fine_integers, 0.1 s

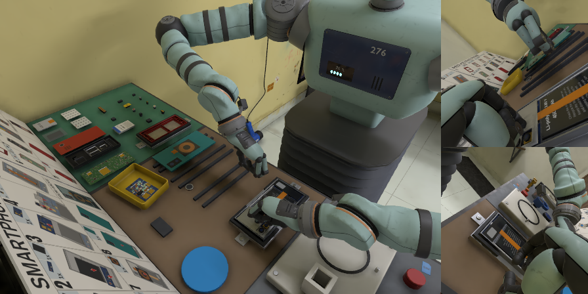R 399 -78 49, 0 6 -100, 9 99 6, 5, tips 14 27 90, 15 52 91, 6 37 62. L 481 9 27, 9 -41 -91, -31 86 -42, 0, tips 18 -37 68, 14 -40 105, 5 -37 62. Base. Camera 804 197 537, -56 -52 -64, -69 73 1
39924,-7766,4874,1493,31355,885,494,1431,2688,9032,1484,5214,9140,561,3669,6220,48097,937,2671,-5065,30067,-6703,0,1774,-3657,6756,1445,-4006,10450,532,-3690,6246,0,0,0

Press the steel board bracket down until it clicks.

40055,-7738,4847,1501,31366,883,489,1444,2778,9030,1509,5131,9126,557,3684,6158,48101,996,1540,-5073,30135,-6527,0,1778,-3689,6741,1333,-4275,10575,534,-3677,6266,6,10,2
